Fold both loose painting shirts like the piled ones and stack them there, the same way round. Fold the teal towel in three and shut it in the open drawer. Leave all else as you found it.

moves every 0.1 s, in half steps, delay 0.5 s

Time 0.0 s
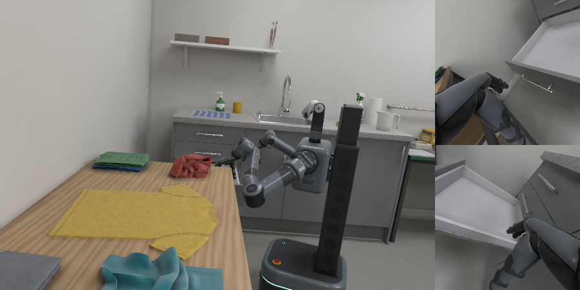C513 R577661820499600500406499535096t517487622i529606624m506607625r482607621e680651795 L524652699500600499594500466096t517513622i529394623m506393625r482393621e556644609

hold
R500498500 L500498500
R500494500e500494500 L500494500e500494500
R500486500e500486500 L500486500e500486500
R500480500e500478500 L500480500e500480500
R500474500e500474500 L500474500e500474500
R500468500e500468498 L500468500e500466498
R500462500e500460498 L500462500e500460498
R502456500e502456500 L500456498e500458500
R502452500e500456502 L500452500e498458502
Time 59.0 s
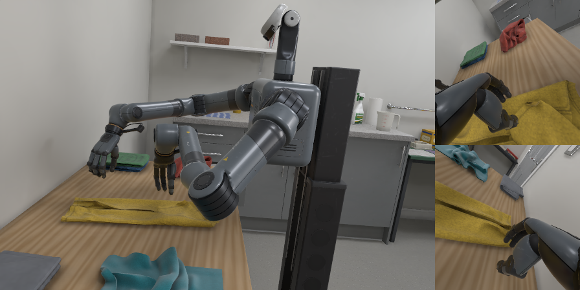C513 R410606537497600505467504406041t517518623i526575624m506575624r485575621e486547613 L468611522514598490532486406040t517482624i526425625m506425625r485425621e505574424

R521496521498508498500e519486523 L503498452506494501500
R519496521498506498500 L503498450504494501500
R521498521498506500500 L503500450504494499500
R521500519498506500500 L503500452504494499500
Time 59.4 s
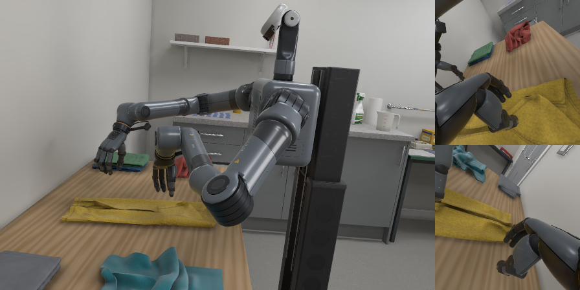C513 R414604542498600503461502408041t517518623i526575624m506575624r485575621e491546620 L469610515514599496538491408040t517482624i526425625m506425625r485425621e512573416

R519498519498506500500 L505500452504494501500
R518498517498506498500 L505500452504494501500
R516500515 L503500456504494501500
R511500510500502500500 L502500472
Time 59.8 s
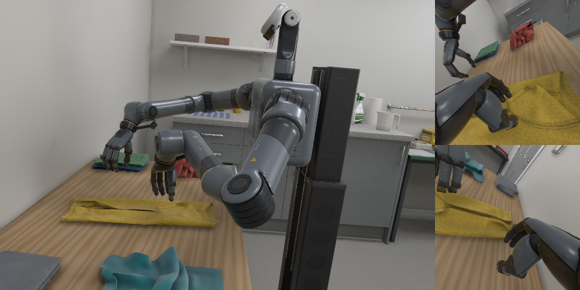C513 R419603547499600502456501410041t517518623i526575624m506575624r485575621e495544626 L470609503513599502543496410040t517482624i526425625m506425625r485425621e522569408

hold
hold
hold
R500498500
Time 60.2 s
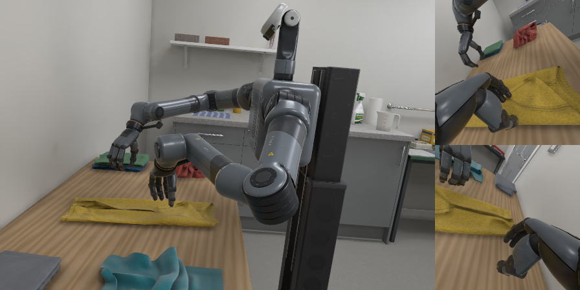C513 R423602551500600500452500412041t517518623i526575624m506575624r485575621e500543630 L471609493512599506547499412040t517482624i526425625m506425625r485425621e531563401

R500490500e500490500 L500492500e500496502
R500476500e500476500 L500478500e500482502
R500462500e500464500 L500462500e500466500
R502452500e500458500 L500450500e498456500
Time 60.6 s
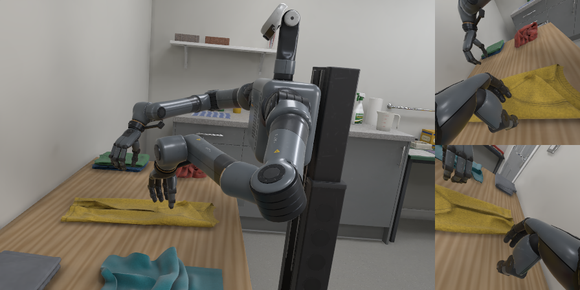C513 R424603552500600500451500413041t517518623i526575624m506575624r485575621e502542632 L471609491512599507548500412040t517482624i526425625m506425625r485425621e534560399

R502448500e500454500 L500448500e498454500
R500452500e500456500 L500452500e498456500
R500458500e500460500 L500460500e500458500
R500462500e500460500 L500462500e500458500
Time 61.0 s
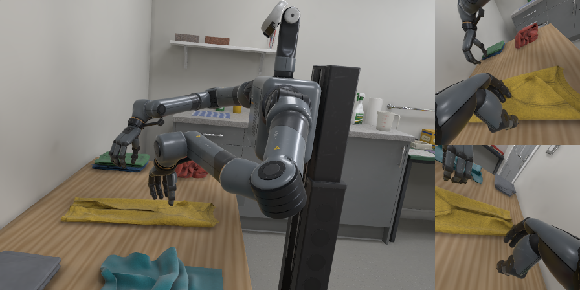C513 R424599552500600500451500413041t517518623i526575624m506575624r485575621e502540632 L471605491512599507548500412040t517482624i526425625m506425625r485425621e534559399

R500460500e500458500 L500460500e500458500
R500458500e500458500 L500458500e500458500
R500464500e500460500 L500462498e502460500
R500478500e500468498 L502476498e502470502
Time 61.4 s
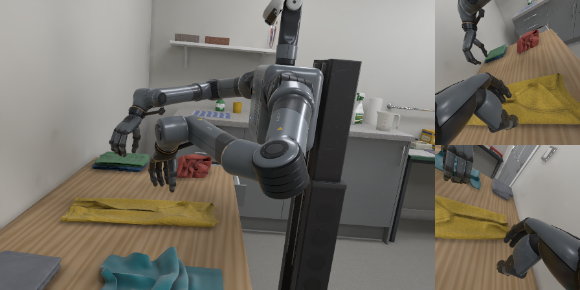C513 R424589552500600500451500413041t517518623i526575624m506575624r485575621e502530632 L471596491512599507548500412040t517482624i526425625m506425625r485425621e534549399

L500492500
hold
hold
hold
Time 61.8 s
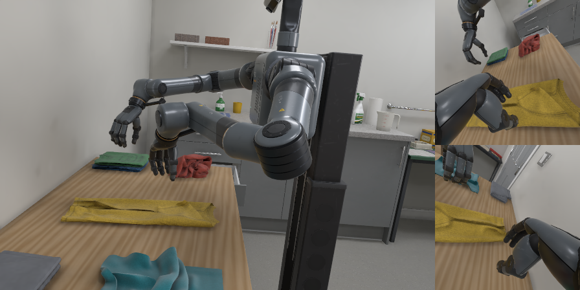C513 R424580552500600500451500413041t517518623i526575624m506575624r485575621e502521632 L471587491512599507548500412040t517482624i526425625m506425625r485425621e534540399

hold
Le494488497
L502500502e482458487
Le472436484
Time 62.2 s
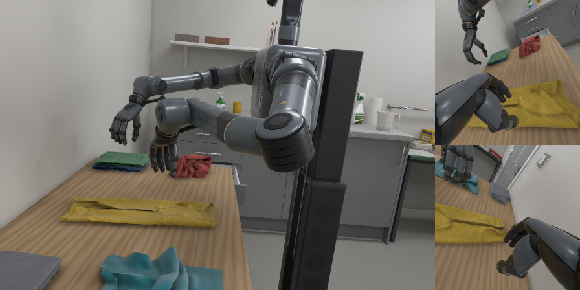C513 R424578552500600500451500413041t517518623i526575624m506575624r485575621e502517632 L471584491512599507548500412040t517482624i526425625m506425625r485425621e534536399

R500500500 Le472430484
Le473436490
Le475440494
L502500500e476442496
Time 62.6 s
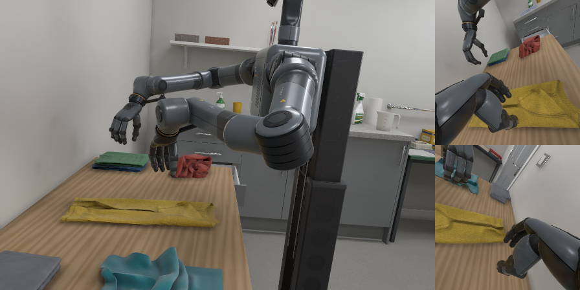C513 R424578552500600500451500413041t517518623i526575624m506575624r485575621e502517632 L471584491512599507548500412040t517482624i526425625m506425625r485425621e534535398

Le478450501
Le480450501
Le479456505
Le483460504
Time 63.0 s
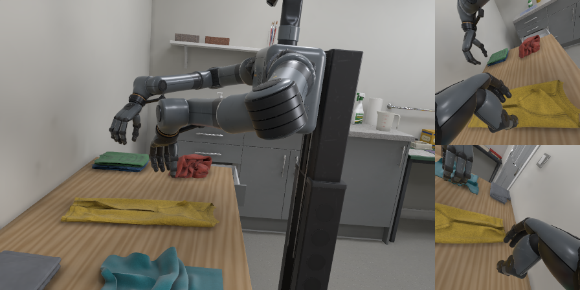C513 R424578552500600500451500413041t517518623i526575624m506575624r485575621e502517632 L471584491512599506548500412040t517482624i526425625m506425625r485425621e528521395

Re500500500 L502500500500502498500e481462507
Le480462509
Le482466510
Le485466508
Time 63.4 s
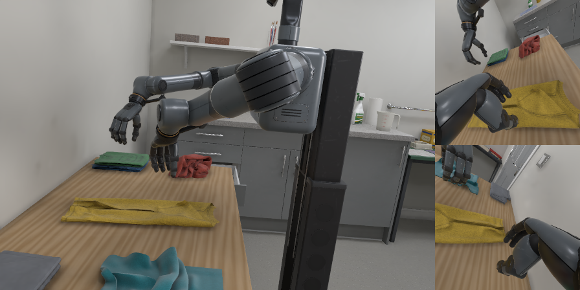C513 R424578552500600500451500413041t517518623i526575624m506575624r485575621e502517632 L471584491512599507548500412040t517482624i526425625m506425625r485425621e523510395

Le484468510
R508502499500502500500t500502500r500499500 L504502499500498500500t500498500i500502500m500501500r500501500e491476507
R525504498500504500500t500508500i500497500m500498500 L512506500498494502500e500488500
R541506498500506500500t500502500i500500501m500499500 L516508502498492502500e498490502
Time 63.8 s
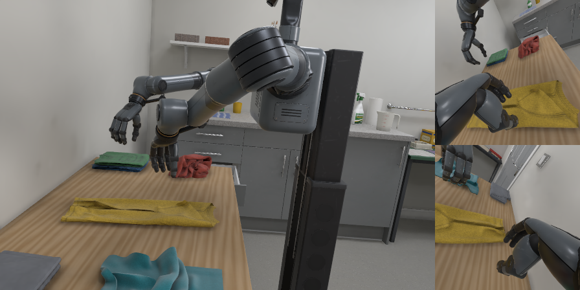C513 R424578552500600500451500413041t517518623i526575624m506575624r485575621e502517632 L471584491513599507548500412040t517482624i526425625m506425625r485425621e519501396

R549508497500506500500t500508499i500496500m500497500r500499500 L519508505500490502500m500501500r500501500e486472510
R551510498500506500500t500497500i500499500m500499500 L526510502500490502500e486468512
R553514498500508500500 L528514500498490502500e498490502
R557516494500508500500i500501500 L528518500498488500500e505510495
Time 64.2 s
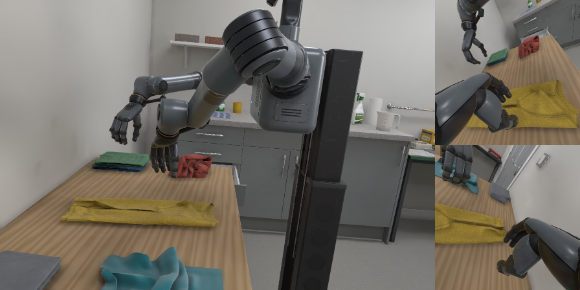C513 R425578552500600500450500413040t517519623i526575624m506575624r485575621e502517632 L471584491512599507549500413038t517481624i526426625m506425625r485425621e516495398

R562518491500508500500 L528518502500488502500e503514496
R564520489500510500500 L530518502500488502500e498512500
R566524490500510500500 L532520505498486502500e496516497
R564526489500510500500 L530522504498486502500e494520501
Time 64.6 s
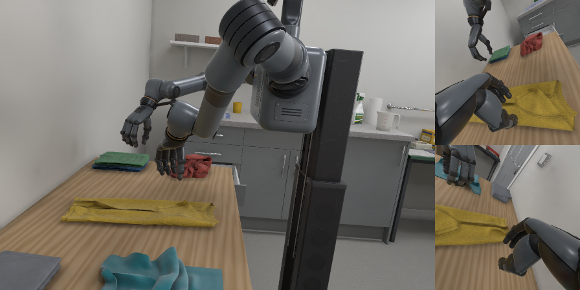C513 R435579552500600500447500415032t517524623i526572625m506573624r485574621e508516636 L475586491510599506554500416037t517480624i526427625m506426625r485426621e514490399

R565528487500510500500 L530524504500486502500e490518502
R567528486500510500500 L530524504500484502500e487522504
R567530484500510500500 L528526504498484502500
R565532481500510500500 L527526506498484502500
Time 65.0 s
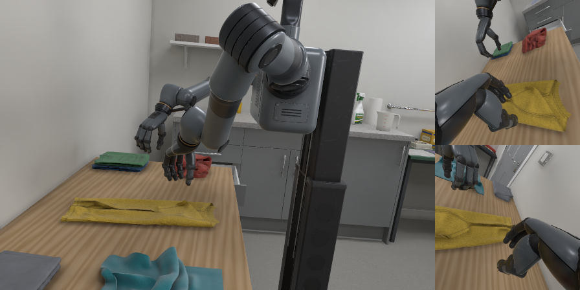C513 R450584550500600500441500420037t517520623i526573625m506573624r485574621e515516640 L482590492508599506563499422037t517480624i526427625m506427625r485426621e515493399

R563532481500512500500 L527526506497484504500
R558530480498510500500e517522496 L525526506497486504500
R547528485498508500500e484482502 L521524505500488502500e500542502
R540524490500508500500e474476500 L518520505500490502500
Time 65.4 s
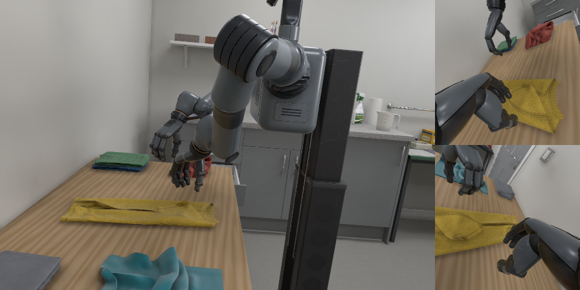C513 R464590547500600500435500424037t517520623i526573625m506573624r485574621e523520642 L489596493506600505571499430037t517480624i526427625m506427625r485426621e513497399

R542526488500510502500e494504497 L516522504499490504500
R549532483498510502500 L519526507499488504500
R552536479498510502500 L521528507499486504500
R550538477498510502500 L519528507497486504500
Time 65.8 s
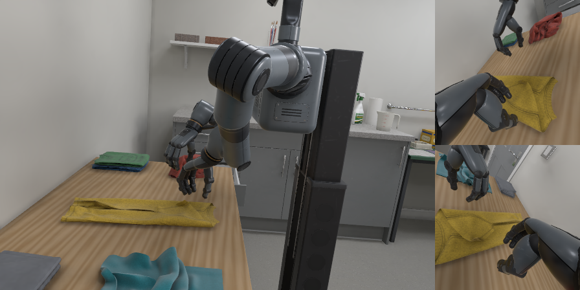C513 R477596544500600500429500429037t517520623i526573625m506573624r485574621e530528642 L494601494503600504578500438037t517480624i526427625m506427625r485426621e511506400

R544538474498510502500 L517528507497486504500
R540538476499510504500 L515530506499488504500
R536536477499508504500 L513528506500490502500
R534534477498508502500 L513526506500490502500
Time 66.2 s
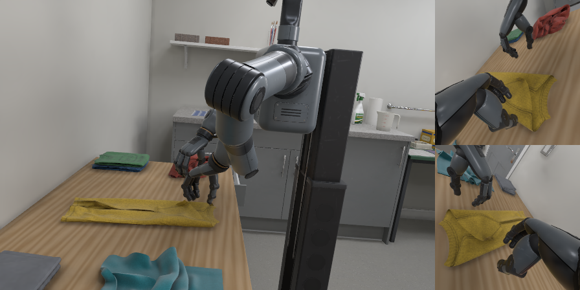C513 R488603540499600499424499435037t517520623i526573625m506573624r485574621e528528641 L498607496501600504584502446037t517480624i526427625m506427625r485426621e510515401

R530532478498508502500 L511522506499490504500e496532516
R527530482500508502500 L509520505499492504500
R520522487 L508516503500494502500
hold
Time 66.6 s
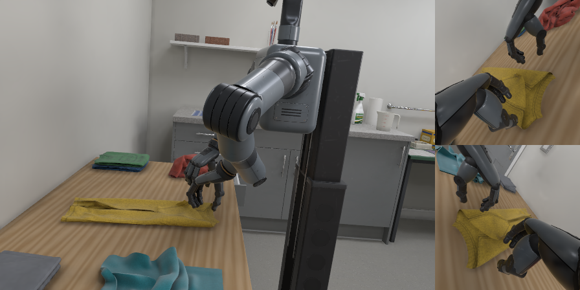C513 R497611535497600498419496441037t517520623i526573625m506573624r485574621e535541637 L502613497498600503589504454037t517480624i526427625m506427625r485426621e510525404

R500502498
R498500500498500500500
hold
hold
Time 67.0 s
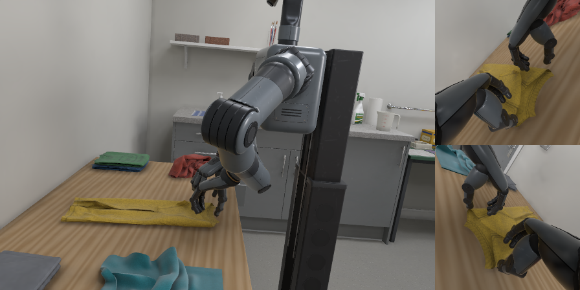C513 R504617531496600497416495446037t517520623i526573625m506573624r485574621e541549633 L504618498495600502591505460037t517480624i526427625m506427625r485426621e509533408

R498502500e492500499 L500504500
R496508499e490502497 L498508500
R494512499 L496512501
R496514497 L494514501
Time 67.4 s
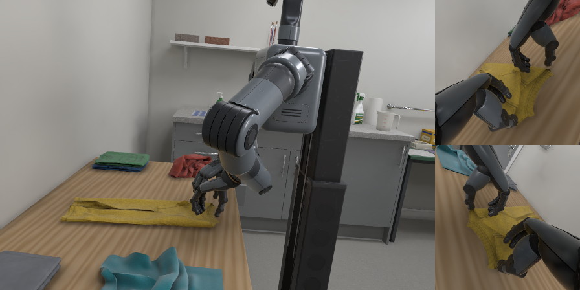C513 R504618530496600497416495446037t517520623i526573625m506573624r485574621e542551632 L504618498495600502592506461037t517480624i526427625m506427625r485426621e510534408

R496514497 L496514499
R498514500 L498514498
R498516502 L498516500
R498518500 L500516502
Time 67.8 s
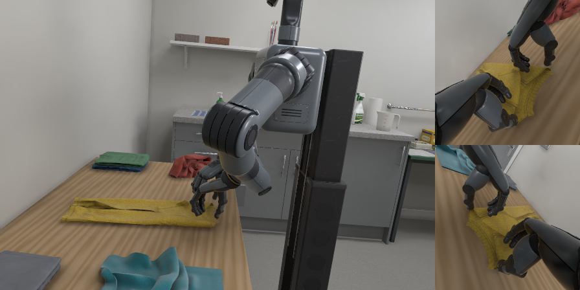C513 R504619530496600497416495446037t517520623i526573625m506573624r485574621e541550632 L504620498495600502592506461037t517480624i526427625m506427625r485426621e510534408

R500516500 L500514502
R500514500 L500512500
R500512500 L500512498
R500510500 L500510498
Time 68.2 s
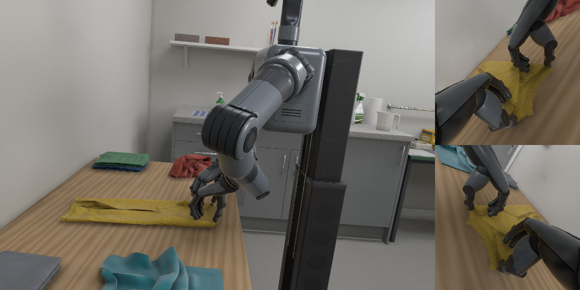C513 R503623530496600497416495446037t517520623i526573625m506573624r485574621e541552631 L503623498495600502592505461037t517480624i526427625m506427625r485426621e510536409

R500510500m500501500 L500506500
hold
Rt501501501 Lt500501500
Rm500501501
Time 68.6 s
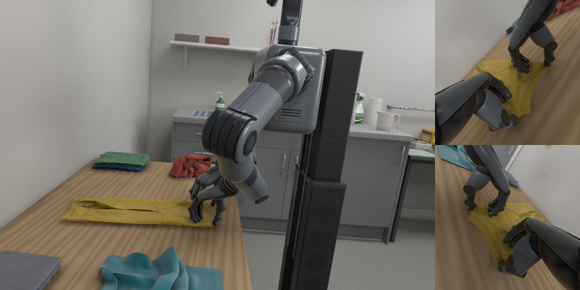C513 R503626530496600497416495446037t517520623i526573625m506573624r485574621e541553630 L503626498495600502592506460037t517480624i526427625m506427625r485426621e510537410

Rt501502501i500498501m500498501r500498500 Lt500497500i500503500m500503500r500502500
Rt501505500i500496500m500496500r500495500 Lt500495500i499506500m500505500r500505500
R498510502t501506500i500495500m500495500 L498506500
Rt501506500i499494500m500495500r500495500 L496506499t500495500i499506500m500505500r500505500
R496510501t501506500i499495500m500495500r500495500 L496506499t500495500i499506500m500505500r500505500
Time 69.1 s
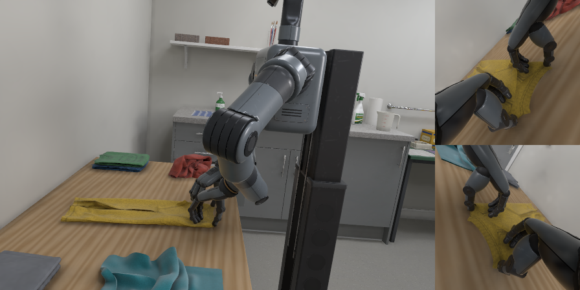C513 R503626530496600497416495446037t516519624i526573624m506573624r485574621e541553630 L503626498495600503592506460037t517480624i526427625m506427624r485426621e510538410

R496510501t501506500i499494500m500495500r500495500 Lt500495500i499507499m500505500r500505500
R496510501t500506500i499493500m500495500r500495500 L498506498t500495500i499507499m500505500r500505500
Rt500506500i499493500m500495500r500495500 L498506498498500498500t500495500i499507499m500505500r500505500
R498510502t500506500i499492500m500495500r500495500 L498506500t500495500m500505500r500505500
R498510502t500507499i499492499m500495500r500495500 L498506500t500495500i499505500m500505500r500505500
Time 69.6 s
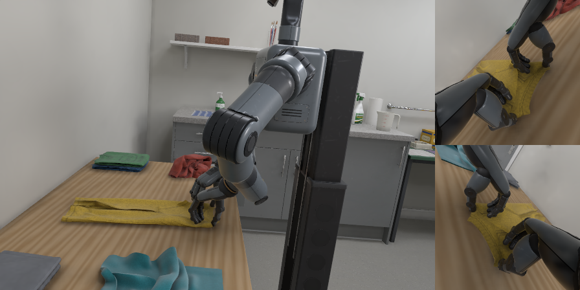C513 R503626529496600497416495446030t516522624i525568625m506569625r485569621e541553629 L503626499495600503592506460028t517476624i525432625m506432624r485431621e510538410

R498512502t500507500i499491499m500494500r500495500 L498506498t500495500i500505500m500505500r500505500
Rt500507500i500497499m500494500r500495500 L498508498t500494500i499505500m500505500r500505500e493498505
R499512504t500507500m500494500r500495500 L498508498t500494500i499506500m500505500r500505500
R499512504t500509499m500494499r500495500 L498508498t500494500i499507500m500505500r500505500
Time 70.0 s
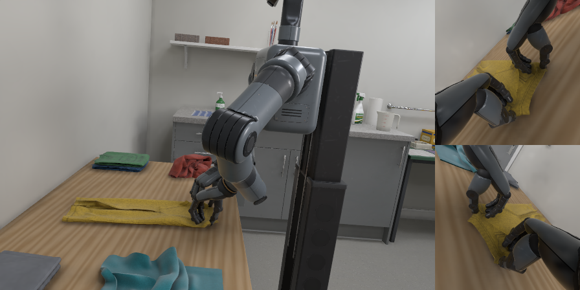C513 R502626529496600496416494446019t516527624i525563626m506563625r486562621e540554629 L502626499495600503592506460016t517471624i525439625m506438624r486438621e510538410

R498512502t500505498i500497499m500498499r501494500 L498508498t500493500i499508499m500506500r500505500
Rt502519493i499488496m500494497r500495500 Lt500494499m500501500r501506500
Rt504533484i498480492m500490495 Lt502479492i499513495m500506497
Rt506542476i498475487m500487493 Lt504463483i498521491m500511495
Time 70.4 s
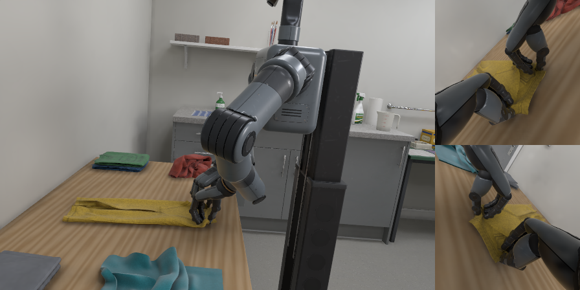C513 R501626528495600496416494446007t517533625i524556626m506557625r487556621e540554629 L501626499495600503592506460006t517466624i524443625m506442625r487444621e509537411

Lt507453474i498527486m500515493
Ri498476488
hold
hold
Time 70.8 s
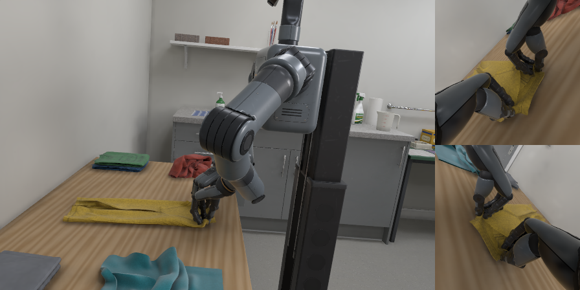C513 R501626528495600496416494446001t517537624i524555625m506554625r487550621e540554628 L501626500495600503592506460001t517465626i524448625m506445626r487450621e508537411

hold
Rr500499500
R499504504505500497500 L498502498498500498500
R498490502507500491500 L496490497495500491500
